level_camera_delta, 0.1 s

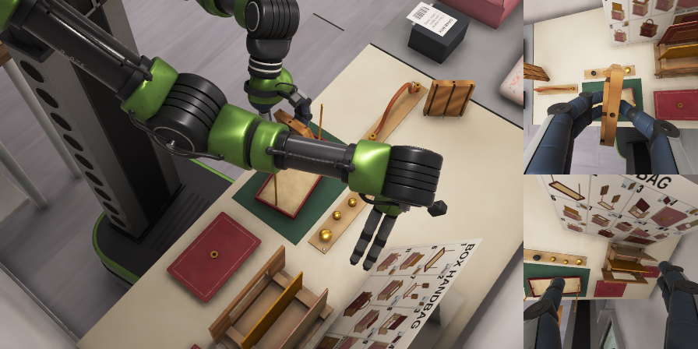R 156 936 435, -21 97 -14, -35 -21 -91, 126, tips 0 -75 146, 12 74 147, -12 74 147. L 24 950 661, 39 91 -13, -73 22 -65, 13, tips 0 16 144, 12 -14 146, -12 -14 146. Base. Camera 2039, -4 86 50, 100 4 0

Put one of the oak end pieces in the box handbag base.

R500500500t500500500i500500500m500500500 L476508490506478528487t500477488i500521490m500521490 B500500500
